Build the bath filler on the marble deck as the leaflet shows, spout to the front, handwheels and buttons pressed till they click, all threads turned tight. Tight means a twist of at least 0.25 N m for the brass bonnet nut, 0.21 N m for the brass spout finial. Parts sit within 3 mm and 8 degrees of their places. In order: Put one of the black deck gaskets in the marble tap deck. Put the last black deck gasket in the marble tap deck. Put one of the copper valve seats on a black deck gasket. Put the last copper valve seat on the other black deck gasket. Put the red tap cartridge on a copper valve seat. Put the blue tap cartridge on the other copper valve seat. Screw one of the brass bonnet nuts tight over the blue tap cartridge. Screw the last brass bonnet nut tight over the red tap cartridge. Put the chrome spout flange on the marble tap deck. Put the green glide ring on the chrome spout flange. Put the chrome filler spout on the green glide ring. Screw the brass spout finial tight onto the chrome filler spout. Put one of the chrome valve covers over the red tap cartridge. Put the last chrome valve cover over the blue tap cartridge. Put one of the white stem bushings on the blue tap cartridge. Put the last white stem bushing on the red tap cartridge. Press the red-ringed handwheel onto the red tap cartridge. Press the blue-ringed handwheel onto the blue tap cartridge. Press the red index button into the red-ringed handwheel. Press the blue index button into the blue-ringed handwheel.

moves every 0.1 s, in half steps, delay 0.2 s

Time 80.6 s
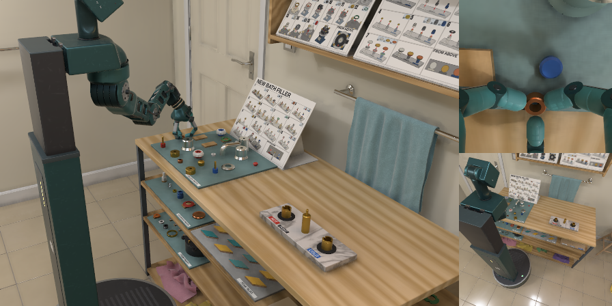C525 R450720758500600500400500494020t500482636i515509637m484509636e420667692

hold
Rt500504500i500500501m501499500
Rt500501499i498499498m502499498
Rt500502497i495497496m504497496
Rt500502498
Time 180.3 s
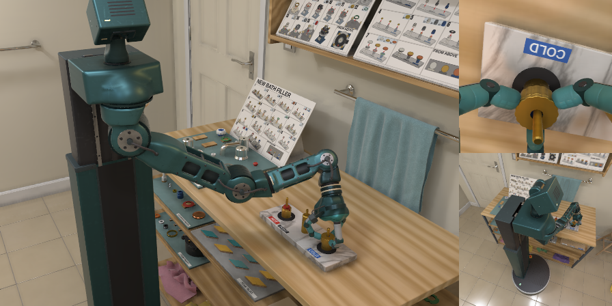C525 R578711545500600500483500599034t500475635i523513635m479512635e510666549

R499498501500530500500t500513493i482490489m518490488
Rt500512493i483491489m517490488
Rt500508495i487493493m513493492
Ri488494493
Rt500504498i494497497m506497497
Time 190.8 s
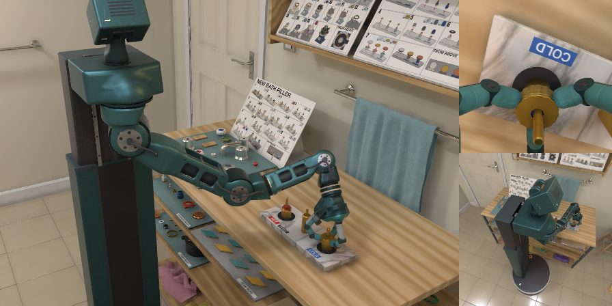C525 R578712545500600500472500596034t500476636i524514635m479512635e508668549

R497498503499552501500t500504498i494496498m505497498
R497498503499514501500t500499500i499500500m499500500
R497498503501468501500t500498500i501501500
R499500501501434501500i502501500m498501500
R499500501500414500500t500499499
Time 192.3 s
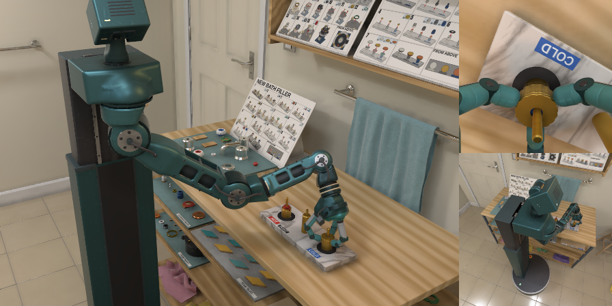C525 R578711546500600500452501588036t500474637i524514638m478513637e507670548

R499502499500504500500t500517490i478487484m521488483
R499500499500532500500t500513492i482489488m517490487
R497500500501568501500t500514491i480489486m518489486
R500500500501586501500t500517490i479488485m521488484
R500498500500586500500t500519487i477487482m523487481
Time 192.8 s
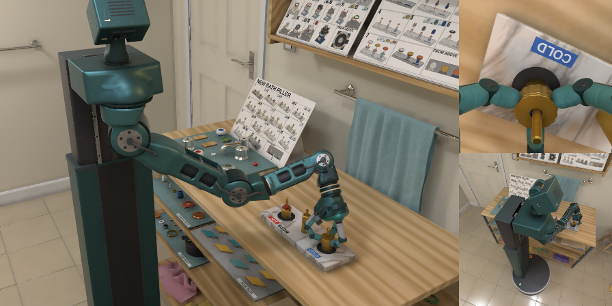C525 R578711546500600500465500594034t500474636i523513636m480512636e508669549

R497498500500572500500t500519487i475485481
R496498498500542500500
hold
R497498500
hold
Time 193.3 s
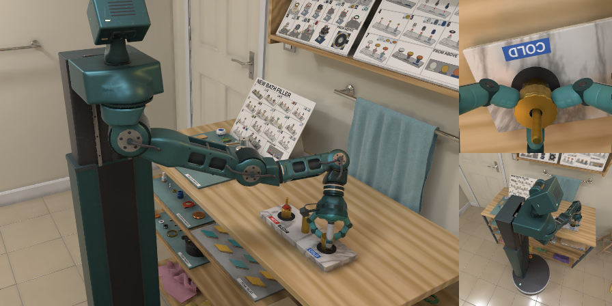C525 R578712546500600500519500598034t500474636i523513636m479512636e517652550

Rt500512493i484490490m516491490
Rt500502499i497498499m503498499
Rt500499500i500500501m500500501
Rt500498500i501501500m499501500
Rt500498499i502501499m499501499
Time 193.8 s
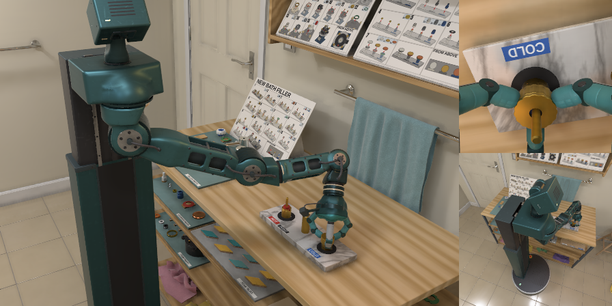C525 R578711546500600500519500598035t500474636i523513636m479512636e517652550

R500502500t500498499i502501499m498501499
Rt500495500i504503501m495503500
Rt500496500i503502500m494503500
Ri502501500m496502500
Rm499501500
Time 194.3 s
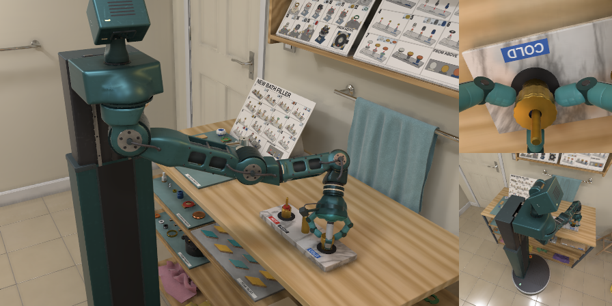C525 R578712546500600500520500598044t500469636i527515636m475515636e517651550

hold
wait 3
R500482500500490500500
R500464500500478500500
R499446501500470500500
R499438501500464500500
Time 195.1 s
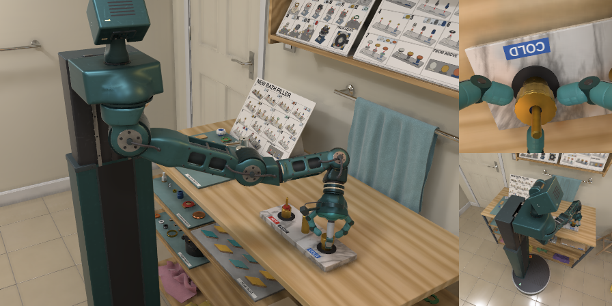C525 R578709546500600500516500599048t500467636i528516636m472516636e517652550

R497438506500460500500
R494444511500460500500
R489454527500462500500
R485466542500462500500
R476482562499460501500
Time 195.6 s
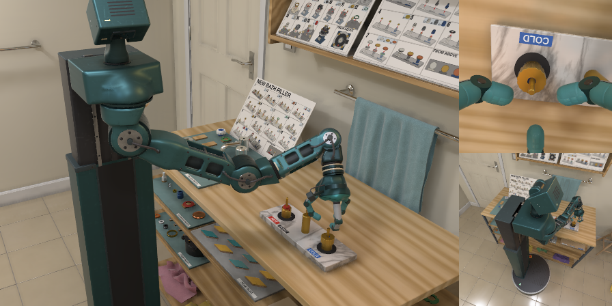C525 R577694547500600500483500599048t500467636i528516636m472516636e514658551

R471492577500460500500
R465498585500460500500
R463500585500462500500
R457502585500462500500
R453500587500460500500
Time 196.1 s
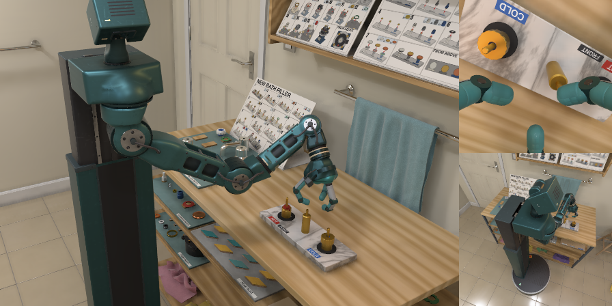C525 R570691565500600500450500586048t500467636i528516636m472516636e508664559

R446500588501460501500
R443500591501462501500
R438500589501462501500
R434500588500460500500
R432500582500460500500
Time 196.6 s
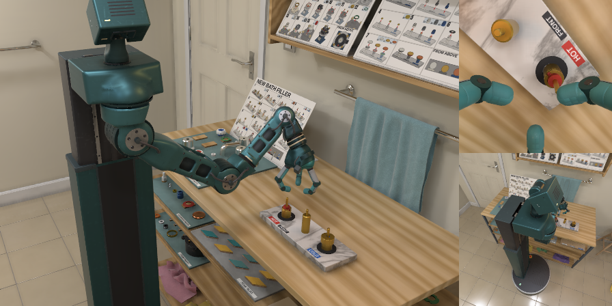C525 R557691588500600500423500564048t500467636i528516636m472516636e498670570

R432500579500462500500
R432500573501462501500
R429500570501462501500
R429500565501462501500
R434500558500464500500
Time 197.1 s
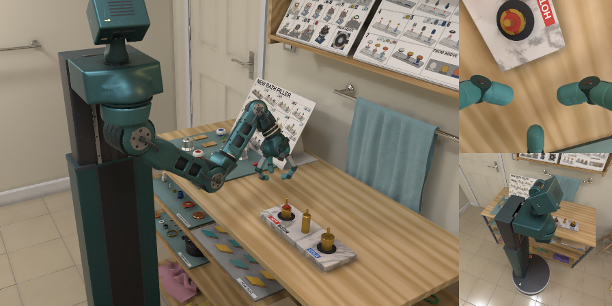C525 R539691609500600500406500533048t500467636i528516636m472516636e487675579

R451500541500474500500
R467500526501484501500
R486500511501492501500
hold
hold
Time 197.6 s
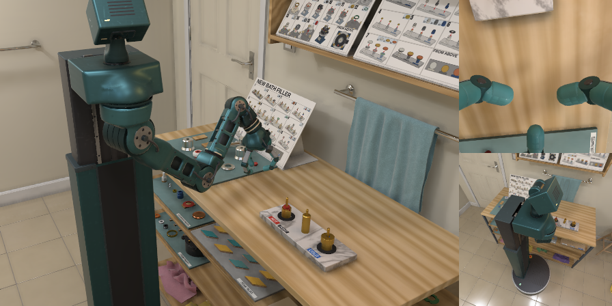C525 R526691620500600500401500510048t500467636i528516636m472516636e478678584

hold
B497500500
B488500500
B475500500
R497500506 B461500500
B450500500
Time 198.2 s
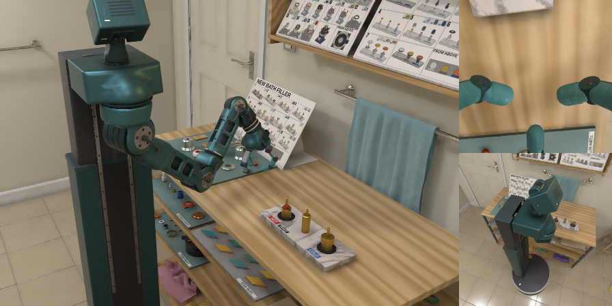C525 R526691621500600500400500510048t500467636i528516636m472516636e477678585

B442500500
B436500499
B434500499
B435500499
B438500500
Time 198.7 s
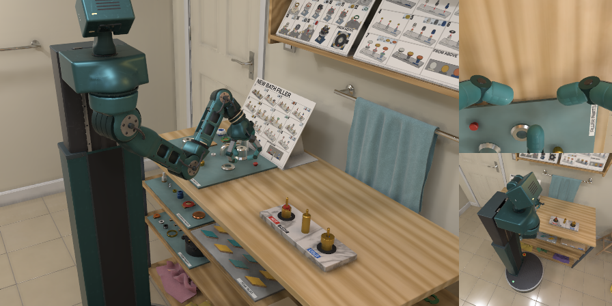C525 R512691644500600500400500510048t500467636i528516636m472516636e464678607

B445500500
B455500500
B467500500
B481500500
B493500502
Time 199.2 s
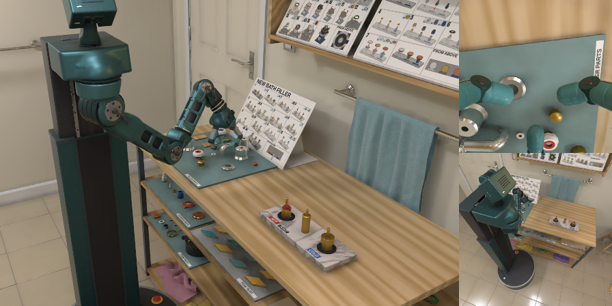C525 R496691670500600500400500510048t500467636i528516636m472516636e448678633

B500500511
B501500526
R499500501 B500500542
B500500554
B500500565
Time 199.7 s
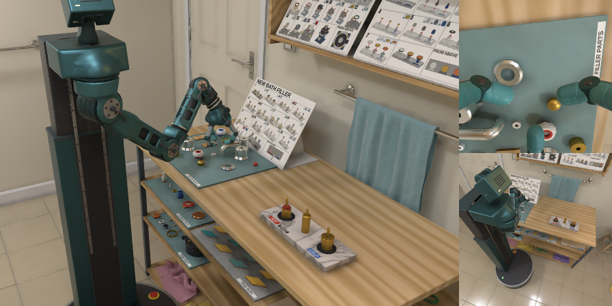C525 R492691676500600500400500507048t500467636i528516636m472516636e445678638

R499498501 B500500572
B500500576
B500500577
B500500574
B500500567
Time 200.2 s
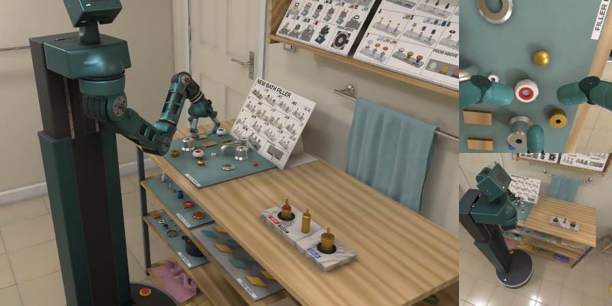C525 R472691697500600500401500484048t500467636i528516636m472516636e435678649

B500500558
B500500547
R501500499 B500500533
R501500499 B500500517
hold
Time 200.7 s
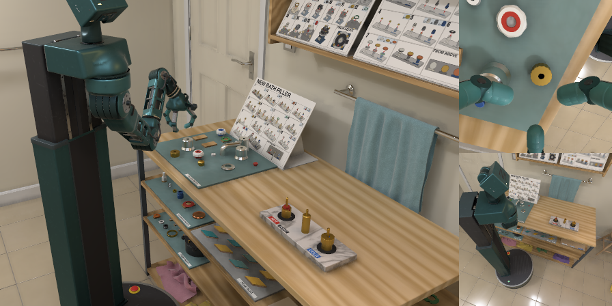C525 R449691712500600500408500462048t500467636i528516636m472516636e424678657

R503500497
hold
hold
hold
R499514499
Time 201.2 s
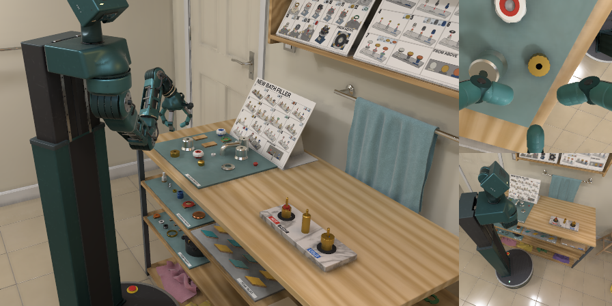C525 R446691713500600500409500459048t500467636i528516636m472516636e422678658

R499530496
R499552493500502500500
R499560493
R497552494
R499532496
